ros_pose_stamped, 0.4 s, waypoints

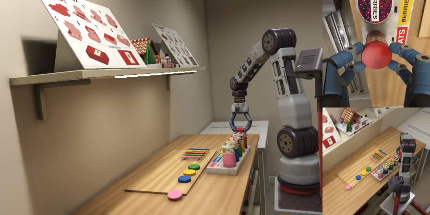R 575 -335 136, 2 0 -100, 100 -6 2, 43, tips 20 -28 146, 18 31 146, -18 30 146, -18 -29 146. Base. Camera 376 1289 467, 37 -92 -11, -93 -37 -9
pose: {position: {x: 0.5746, y: -0.3347, z: 0.1357}, orientation: {x: 0.728, y: 0.686, z: 0.004, w: 0.007}}
gripper: {position: 0.0428}
thumb: {thumb_x: 0.0203, thumb_y: -0.0282, thumb_z: 0.1455}
index: {index_x: 0.0184, index_y: 0.0306, index_z: 0.1459}
middle: {middle_x: -0.0184, middle_y: 0.0297, middle_z: 0.1460}
ring: {ring_x: -0.0184, ring_y: -0.0286, ring_z: 0.1456}
base: {forward: 0.0000, left: 0.0000, turn_left: 0.000}

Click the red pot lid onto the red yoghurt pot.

pose: {position: {x: 0.5746, y: -0.3347, z: 0.1356}, orientation: {x: 0.728, y: 0.686, z: 0.004, w: 0.006}}
gripper: {position: 0.0678}
thumb: {thumb_x: 0.0193, thumb_y: -0.0416, thumb_z: 0.1465}
index: {index_x: 0.0184, index_y: 0.0423, index_z: 0.1460}
middle: {middle_x: -0.0184, middle_y: 0.0411, middle_z: 0.1461}
ring: {ring_x: -0.0184, ring_y: -0.0418, ring_z: 0.1466}
